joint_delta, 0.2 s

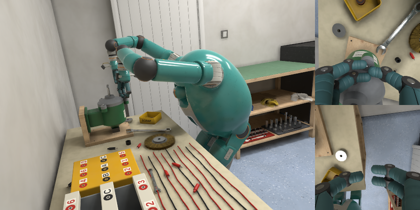R joints 152 84 -108 108 118 -89 141, 461 -260 1015, -1 0 -100, -4 -100 0, 13, tips 0 -16 130, 12 14 131, -12 14 131. L joints 124 45 -66 103 -82 99 -168, 462 11 985, 12 -1 -99, -27 96 -4, 0, tips 0 10 129, 12 -9 131, -12 -1 128. Torso joints 378. Base. Camera 578 1176 1282, -23 -93 -29, -96 27 -12

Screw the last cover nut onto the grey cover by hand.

R500499500499500500499501t500501499i500500500m500499500 L500500499498496499499508t500506500i500492500m500492501 B500500500
